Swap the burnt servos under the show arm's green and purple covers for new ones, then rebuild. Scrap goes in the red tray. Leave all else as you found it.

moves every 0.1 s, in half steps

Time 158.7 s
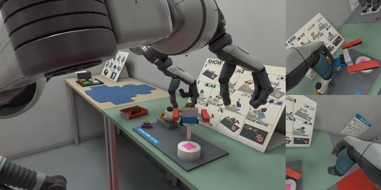C517 R571552406499600495599500484053t521521653i530595655m505595655e475499320 L538577466500600499400500491028t521473653i522403655m509446592e464491567

L459502536i500509500
L484502556i498507499
L513502559i498503500
L542502539i499499500e493504512
L554502512
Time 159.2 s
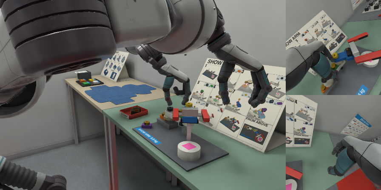C517 R571551407499600495599500484053t521521653i530595655m505595655e475499320 L537577477500600499400500491022t521473653i522415655m509446592e459492575

L547500480i499497500
L531500460i499495500
L509500447i499497500
L486500449e519492465
L465500465i500504499e506488483
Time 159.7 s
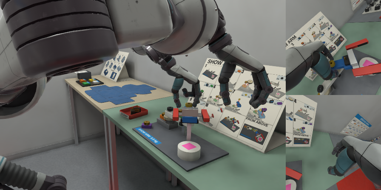C517 R571552407499600495599500484053t521521653i530595655m505595655e475499320 L543577470499600499400499490027t521473653i521406655m509446592e465492567

L451498484i500506499e495486497
L449500511i500508499
L458500535i500509499
L484500556i499505499
L512500557i499501500e476504535
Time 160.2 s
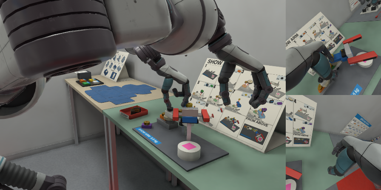C517 R571552407499600495599500484053t521521653i530595655m505595655e475499320 L533577472500600499400500491023t521473653i522414654m509446592e460491572

L539502536i499499500e493504512
L551502508i499497501
L545502480
L533502461i499495501
L509500447i500498500
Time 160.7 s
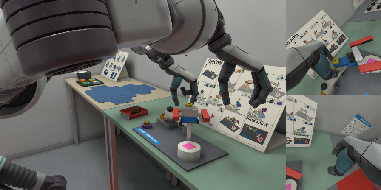C517 R571552407499600495599500484053t521521653i530595655m505595655e475499320 L543577474499600499401499490026t521473653i522408655m509446592e462493571

L487500448e520492463
L463500461e507484476
L449498480i501505499
L444500511i500506499
L449500537i500507499
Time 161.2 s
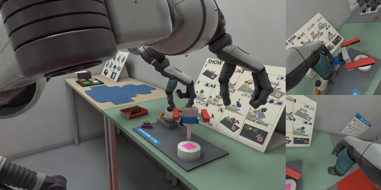C517 R571552406499600495599500484053t521521653i530595655m505595655e475499320 L535577467500600499400500491025t521473653i523410654m509446592e463490568

L476500563e463500553
L509500569i500501500e466502547
L549500551i500499500e486506522
L568502518
L558502474
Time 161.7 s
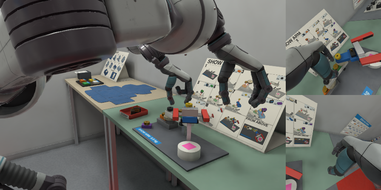C517 R571551407499600495599500484053t521521653i530595655m505595655e475499320 L540577480500600499400500490024t521473653i522412654m509446592e458492575

L530500443
L501498437e530494450
L481498446e520488460
L462498463i500503500e507488481
L450500481i500505500e496490500
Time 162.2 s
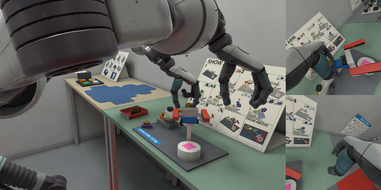C517 R571552406499600495599500484053t521521653i530595655m505595655e475499320 L541577467500600499400500491027t521473653i522406655m509446592e465491566

L443500510500500500500i500507500e482490522
L444500531i500510499e473494537
L464498532i500507499e476492532
L485502517i500501500e490498513
Li500497500e499500502
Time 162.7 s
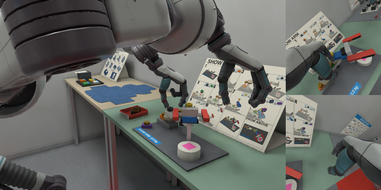C517 R571551407499600495599500484053t521521653i530595655m505595655e475499320 L531577471500600499400500491023t521473653i522414654m509446592e460490572

hold
hold
L509498531
L525498560
L551500555e487512525
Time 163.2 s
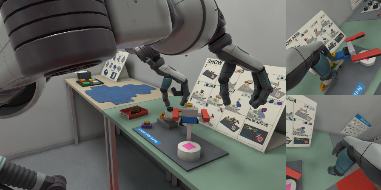C517 R571552406499600495599500484053t521521653i530595655m505595655e475499320 L533577476500600500400500490024t521473653i522411654m509446592e458491575

L567502520e510508492
L558502474e530506462
L533500445e535502451
L521498454
L519500481
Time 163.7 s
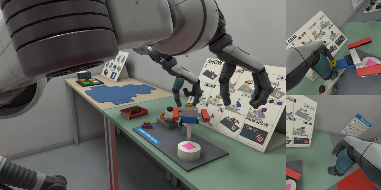C517 R571552406499600495599500484053t521521653i530595655m505595655e475499320 L545578472499600500400499491025t521473653i522410654m509446592e464492568

L513500501
hold
hold
hold
hold
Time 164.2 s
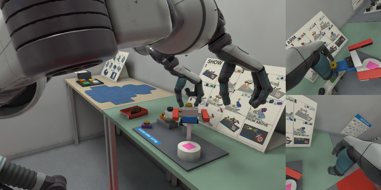C517 R571552407499600495599500484053t521521653i530595655m505595655e475499320 L547578472500600499400499491024t521473653i522410654m509446592e464493568

hold
Lt501497500i500502500
Lt501495500i500504500
L499502502
Lt500496500i500504500
Lt500497500i500503500
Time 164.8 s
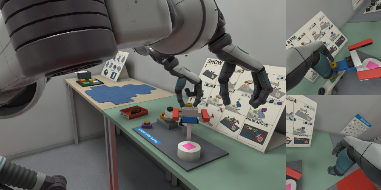C517 R571552407499600495599500484053t521521653i530595655m505595655e475499320 L547578472500600499400500491018t522468653i522414654m509446592e464493568

Lt500497500i501504500
Lt500497500
L500500500500504500500t499497500i500504500
L500498500500528500500t499500500i499499500
L500500500500552500500t501493498i501508498m500500499e482516538
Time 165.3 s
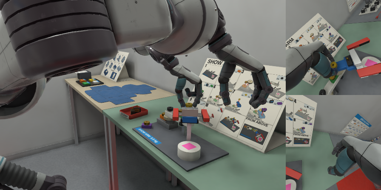C517 R571552406499600495599500484053t521521653i530595655m505595655e475499320 L547578472499600500400499497013t521465653i523417655m509446592e463494570

L501500503500566500500t502483495i503517495m500500496
L502498501498570499500t502476492i504524492
L502498501498570499500m500500496e484532537
L502498501498570499500t500478493i504523492m500500496
L500498500498570499500m500500496
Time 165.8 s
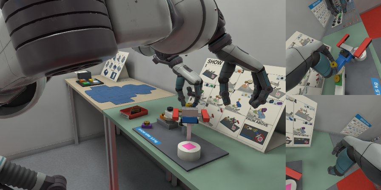C517 R571552407499600495599500484053t521521653i530595655m505595655e475499320 L547578473500600501419499559009t524462652i523419654m509446586e459501579

L502498501497568501500m500500496
L502498501497568501500t498479493m500500496
L500498500499568502500e517568499
L498498499500554500500t495479493i504524493m500499497
L498498499500538500500
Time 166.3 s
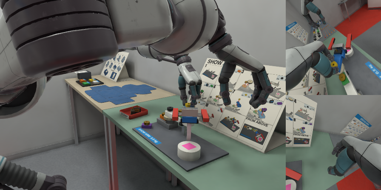C517 R571552407499600495599500484053t521521653i530595655m505595655e475499320 L547578473500600500459500591009t527462652i523419654m509445580e462516581

L498498499500528500500
L498498499500490500500t493479493i504524492m500499498
hold
L497498501
hold
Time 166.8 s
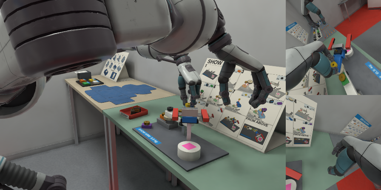C517 R571552407499600495599500484053t521521653i530595655m505595655e475499320 L547578472500600500457500590010t525462653i523419655m509444578e462517581

hold
Lt497489497i502513497
Lt499500500i500500501
L500496500t500501500i500499500
L500498500
Lt500501500i500500499
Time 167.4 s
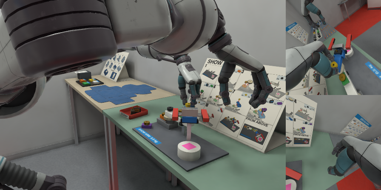C517 R571552407499600495599500484053t521521653i530595655m505595655e475499320 L547578473500600500457500590013t525464653i523416655m509444578e462517581

L500500500
L500494500t499505500i499496500m500500501
L500488500t498510500i499493500m500501506e499484497
L500478500t497508500m500501507e499484497
L497468501500498500500t498502500i500501500m500500507e495480501
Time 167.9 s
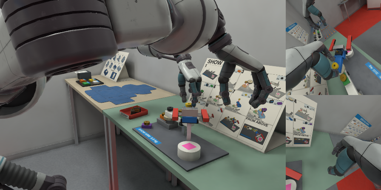C517 R571552407499600495599500484053t521521653i530595655m505595655e475499320 L547574473500600500457500590025t523473653i522410655m509445584e462515581

Re500500500 L489460507500494500500t499502500i500499500m499500507
L479456515500486500500t499502500m499500507
L460476527500476500500t499506500i499495500m500500503e458462538
L449490537500468500500t500502500i500499500m500500502e443448547
L439512542500464500500t500504500i500497500m500500502
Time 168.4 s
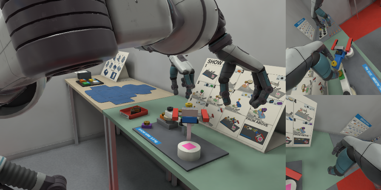C517 R571552407499600495599500484053t521521653i530595655m505595655e475499320 L538568479500600500441500581030t522476653i522408655m508445592e454506587

L439522542498462499500t500506500i500494500
L440532541498462499500
L440536541500462500500
L440540541499462502500
L440542541500462500500e456500534
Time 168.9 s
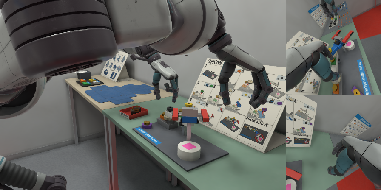C517 R571552407499600495599500484053t521521653i530595655m505595655e475499320 L524576488501600499420501559038t521482653i522402655m508445593e440502599

L439548542500462500500e458510535
L439550542500462500500e462518531
R500500500 L440558541500462500500e467528531
L443568540500464500500e475540525
L450578535502468501500e484546523
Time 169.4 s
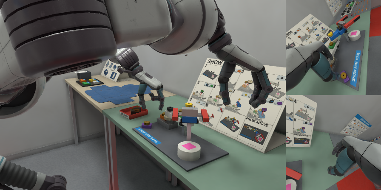C517 R571551407499600495599500484053t521521653i530595655m505595655e475499320 L507591499502600499404503527038t521482653i522402655m508445593e430508607

Re500500500 L459582529502474501500e493552515
L473570517502484501500e504544509
L491544506e507524500
L496528502502498501500
hold
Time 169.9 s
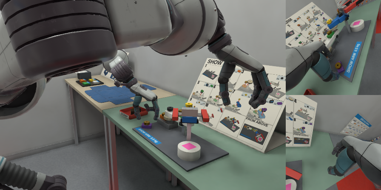C517 R571552407499600495599500484053t521521653i530595655m505595655e475500320 L503604502502600500401502517038t521482653i522402655m508445593e430517609

hold
hold
L500500500
L499504497
L498508492
L495518485
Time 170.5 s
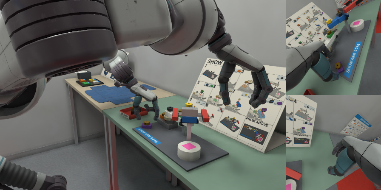C517 R571552407499600495599500484053t521521653i530595655m505595655e475500320 L503605502502600500401502517038t521482653i522402655m508445593e430517609

L494534482
L495540485497502501500t500495500i500503500
L499532495t500493500i500505500
L500518500500500500500i500505500
L500508500t500496500i500505500
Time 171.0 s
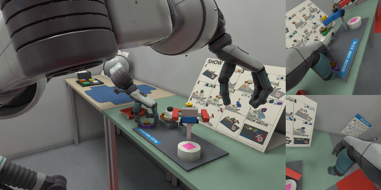C517 R571552407499600495599500484053t521521653i530595655m505595655e475500320 L502612499502600499402502518031t521477653i522405655m508445593e433523608

Lt500497500i500506500
Li500506500
Lt501496500i500501500
Lt501497500i501504499m500500499
Lt501493499i501508498m500500496
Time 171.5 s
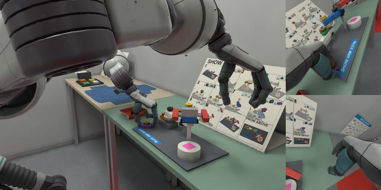C517 R571552407499600495599500484053t521521653i530595655m505595655e475500320 L502612499501600500402501518027t521476653i522411655m508445592e434523607

Lt501490498i501511498
Lt501489498m500500496
Lm500500496
Lm500500496
L500500500m500500496
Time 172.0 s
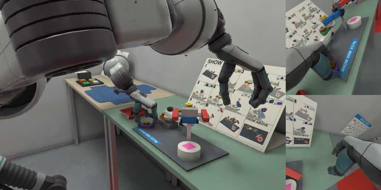C517 R571552407499600495599500484053t521521653i530595655m505595655e475500320 L502612499501600500402501518026t521475653i522412654m509445585e434523607

L500488500e497488501
L502468497t501491499i501508499m500500496e497476498
Re500498500 L509438489e501458494
Re502506501 L517416480m500500496e508444486
L527412467m500499497e521444478
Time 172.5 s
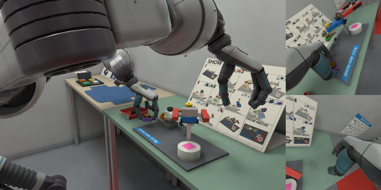C517 R571552407499600495599500484053t521521653i530595655m505595655e475500320 L503602497502600499402502517026t521475653i522411655m509445580e434516606

L543402456e534434460
L549416446500498500500t501492499e546440451
L554422442e550448444
L560430436500498500500i501508499e555452437
L564436434500498500500e556460436
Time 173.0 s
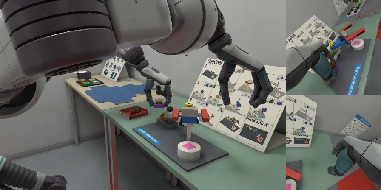C517 R571552407499600495599500484053t521521653i530595655m505595655e475499320 L518579483501600500401501516027t521475653i522411655m509444578e445501594

L568442431e556466431
L568446431e553472432
L567452428499498497500e553472425
L568456427e551476424
L570468428498498499500e551488424
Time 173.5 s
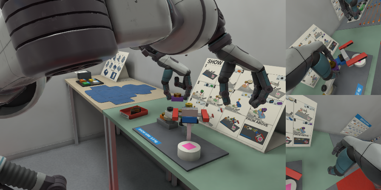C517 R571552407499600495599500484053t521521653i530595655m505595655e475499320 L536567465502600500401502515027t521475653i522411655m509444578e459494575

L567484433498498499500e549500427
L547508454e536508449
L525520475
L508518495
hold
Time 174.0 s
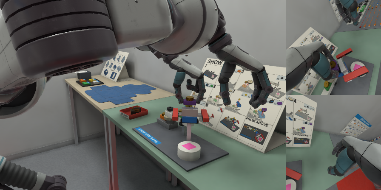C517 R571552407499600495599500484053t521521653i530595655m505595655e475499320 L544568456502600499401502514027t521475653i522411655m509444578e467495564

L499502502
hold
hold
hold
Lt500490498i501510498m500500501
L500502500502502501500t500484497i502516497
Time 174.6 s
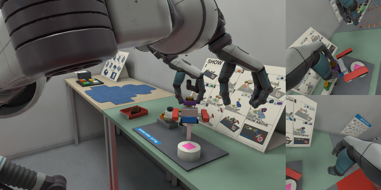C517 R571552407499600495599500484053t521521653i530595655m505595655e475499320 L544569456502600499401502514027t521475653i522411655m509444579e467495564

L502504501502504501500t501481496i503518496
L503508499502504501500t502480496i503520495
L502510501
L500512500m500500499
L498512499
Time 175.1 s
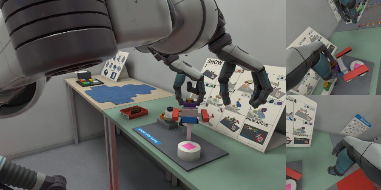C517 R571552407499600495599500484053t521521653i530595655m505595655e475499320 L544571456501600500401501516026t521474653i522412655m509444579e468496564

L499512497
L500512496
L499512497
L498512499
L500512500
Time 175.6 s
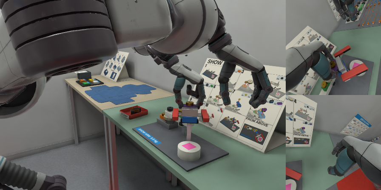C517 R571552407499600495599500484053t521521653i530595655m505595655e475499320 L544574456501600500401501516026t521474653i522412655m509444578e469498564

L500510500
L500510500e502502497
L500510500e500500500
L500508500e501500498
hold
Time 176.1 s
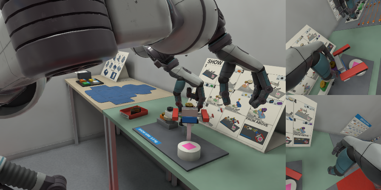C517 R571552407499600495599500484053t521521653i530595655m505595655e475499320 L544577456501600500401501516026t521474653i522412655m509444578e469499564

hold
hold
hold
L500504500t502478495i503521495
L500508500
L498514499
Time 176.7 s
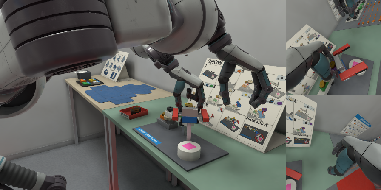C517 R571552407499600495599500484053t521521653i530595655m505595655e475499320 L544578456501600500401501516026t521474653i522412655m509444578e469500564

L500516500
L500520500
L500522500
L500524500
hold
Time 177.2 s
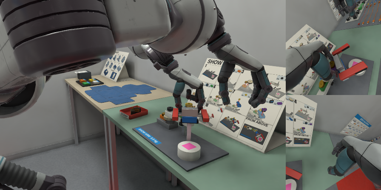C517 R570551407499600495599500484053t521521653i530595655m505595655e475499320 L544578456502600500401502516025t520474653i522412654m509444578e470500564

hold
L500512500t501489498i501511498
L500504500t500501500i500501500
Li500501500
L500504500i500499500
Lt501500500
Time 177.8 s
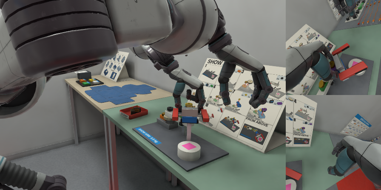C517 R571552407499600495599500484053t521521653i530595655m505595655e475499320 L544578455501600500401501516029t520476653i522409655m509444578e470501564

L500500500t500501500i500499500
L500496500t500505500i499496500m500500501
L500488500t500508501i499491500m500501506e496486500
L500474500t501506501i500493500m500500507
L498464503t501499500i500499500m500500507
L487454518499500502500t501500500i500499500m500500507
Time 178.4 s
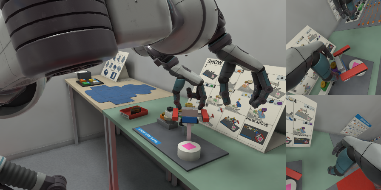C517 R571552407499600495599500484053t521521653i530595655m505595655e475499320 L544574456502600500401502516039t521482653i521402655m509445586e469498564

L474448535m500501506e467474539
L455448562t500505500i500495500m500501505e448470562
L440456578t500501500i500499500e434472577
L431462589t500504500i500497500e425480585
L430466591t500502500i500499500e418486588
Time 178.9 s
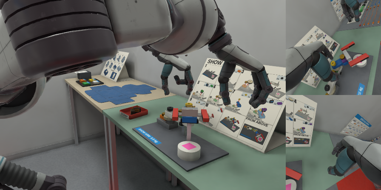C517 R571552407499600495599500484053t521521653i530595655m505595655e475499320 L532562471502600499401502516042t521485653i521399655m509446593e455491580

L433468590t500505500i500495500e416492584
L436470585t500506500i500494500e418500577
L450476566
L467486543e459514541
L485494521e483514520
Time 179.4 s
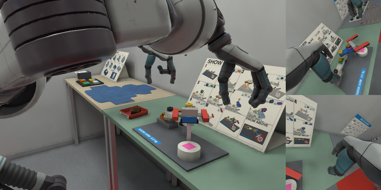C517 R571551407499600495599500484053t521521653i530595655m505595655e475499320 L518556488502600499401502516052t521491653i521393655m509446593e437492597

Lt500501500
hold
hold
hold
hold
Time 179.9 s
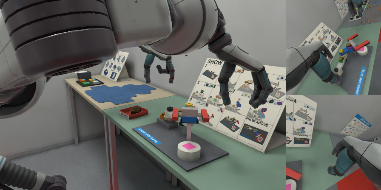C517 R571552407499600495599500484053t521521653i530595655m505595655e475499320 L517555490501600500401501516053t521492653i521392655m509446593e436493598

hold
hold
hold
hold
hold
